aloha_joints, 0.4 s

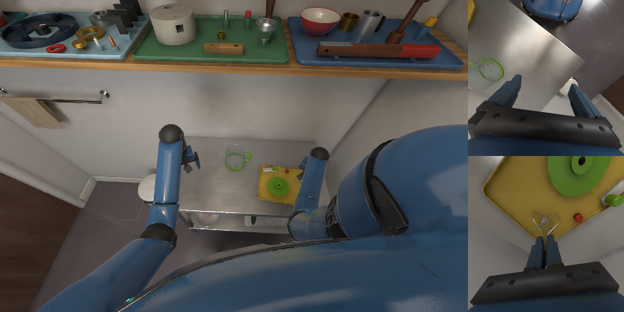R joints 45 7 84 -3 -80 13, 386 -539 105, 10 -17 -98, 85 53 0, 9. L joints -22 24 90 0 -114 22, 531 31 268, 0 0 -100, 0 100 0, 94. Torso joints 845. Base. Camera 96 -25 958, 51 -19 -84, -35 -94 0
[-0.388, 0.423, 1.574, 0.000, -1.997, 0.388, 1.00, 0.792, 0.131, 1.463, -0.044, -1.401, 0.223, 0.10, 0.845, 0.000, 0.000, 0.000]

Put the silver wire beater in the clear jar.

[-0.387, 0.423, 1.575, 0.000, -1.998, 0.387, 1.00, 0.791, 0.126, 1.529, -0.044, -1.462, 0.221, 0.00, 0.845, 0.000, 0.000, 0.000]
